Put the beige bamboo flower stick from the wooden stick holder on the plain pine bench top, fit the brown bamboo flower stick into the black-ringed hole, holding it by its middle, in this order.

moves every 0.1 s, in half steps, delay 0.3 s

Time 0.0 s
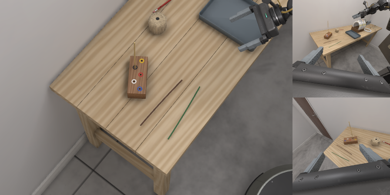C568 R573850452414548482485511598110e691813488 L572847305483537591599509515110e615857200

hold
R491506501
R475516502501502502492
R451532506
R430548510503504501493
R417560511503504501500
R409566511504504502494
R408564510504506502500
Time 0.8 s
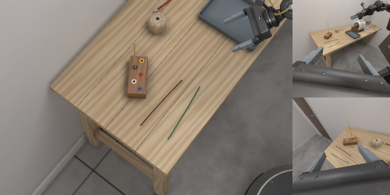C568 R566855452414547483486510598096e685815490 L572847305483537592599509515110e615857200

R408564510506506501494
R407564511507506503500
R408566512505506504494
R408564512504506502500
R408564512504506502493
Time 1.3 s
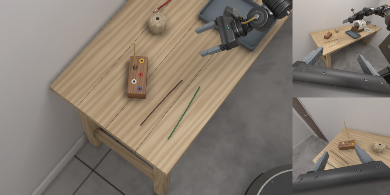C568 R543871455413547488490506599083e659826496 L572847305483537591599509515110e615857200

R407564511504506502500
R409564511504506502496
R417556511504504502500
R432548509504504502500
R449534507
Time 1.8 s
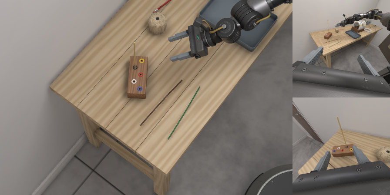C568 R519888458411546494494503600066e636838495 L572847305483537591599509515110e615857200

R467522505
R483510504501502502500
R494504502
hold
R500500500
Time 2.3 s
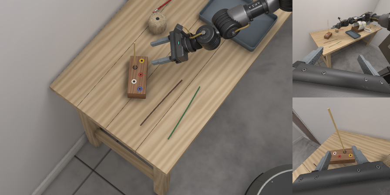C568 R505898460411545496496501600066e622847490 L572847305483537591599509515110e615857200

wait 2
R497500499500500500488
R486506500501500502500
R471514500503500501468
R456524498504500502500e457518478
R446528497504500502462
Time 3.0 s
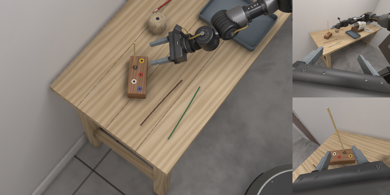C568 R504898460410544497497500600066e621848489 L572847305483537592599509515110e615857200

R450524497504500502500
R463520498
R476512499501500502500
R482508498
R488504500
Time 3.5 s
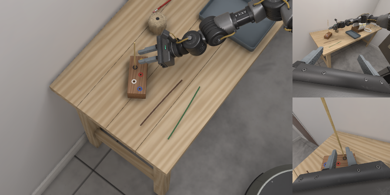C568 R492904460410543498497497600028e612853484 L572847305483537591599509515110e615857200

hold
hold
R502498499500500500472
hold
hold
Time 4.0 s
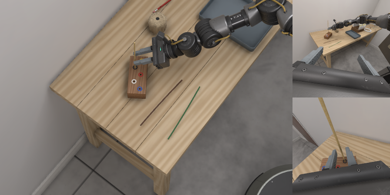C568 R489906460410543498497497600028e608855481 L572847305483537592599509515110e615857200

hold
hold
hold
hold
hold
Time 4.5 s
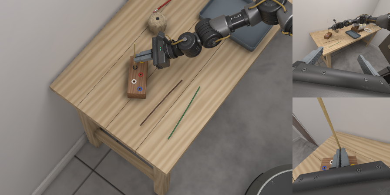C568 R489906459410543498497497600004e608855481 L572847305483537592599509515110e615857200

R500486500
R500472500
R500458500
R502454499
R502450499
R500454500
R500464500
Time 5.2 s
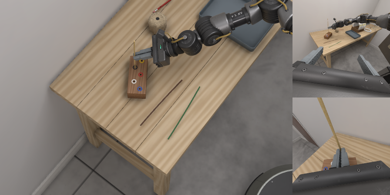C568 R489901460410543498497497600003e609853482 L572847305483537592599509515110e615857200

R500474500
R500488500
hold
hold
R502500496496504498500
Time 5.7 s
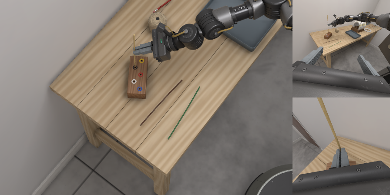C568 R489891459410543498497497600003e610849484 L572847305483537592599509515110e615857200

R506500491491510497500
R511502483485516491500
R515504479480520487500
R515504476476524485500
R517504475474526486500
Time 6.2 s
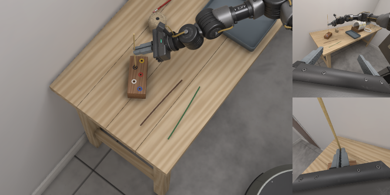C568 R489891459410544500500500600003e610849484 L572847305483537591599509515110e615857200

R517504475474526486500
R519504474476526485500
R519506474475526483500
R517506475475526483500
R516504473473526484500
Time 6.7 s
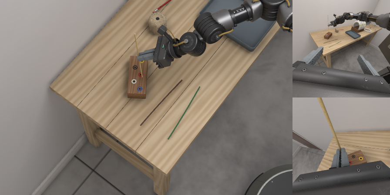C568 R494892453416554507521520596003e606848482 L572847305483537592599509515110e615857200

R517504472474526486500
R520504472474526486500
R519506471475526483500
R517506472475526483500
R517506472475526483500
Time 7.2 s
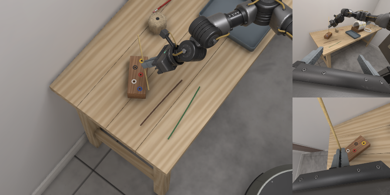C568 R498893446427567511545536581003e599848477 L572847305483537592599509515110e615857200

R517508472474526486500e475484480
R517512472474526486500e478478481
R519516474473526484500e481470486
R520518472473526484500e483472485
R520522475476526485500e487474492
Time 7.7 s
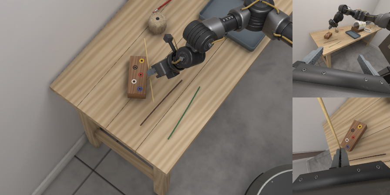C568 R503895439439579510567545559003e592846471 L572847305483537592599509515110e615857200

R519524474476526485500e488480489
R517530475473526484500e493496493
R517532475473524484500e492504491
R518536476473524484500
R517534475474526486500
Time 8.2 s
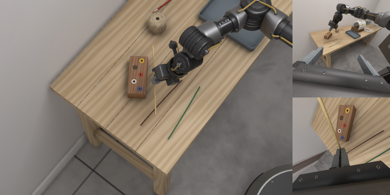C568 R508900432452587504584545531003e588840467 L572847305483537592599509515110e615857200

R517532475474526486500
R519536474474524486500
R517534475474524486500
R517534475474526486500
R517534475473526484500
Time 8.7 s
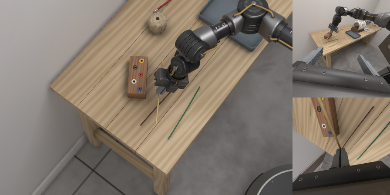C568 R512909425463593492593537500003e586843466 L572847305483537592599509515110e615857200

R516532473474526486500
R516532473474526486500
R517532475474524486500
R517532475474524486500
R515534476474524486500
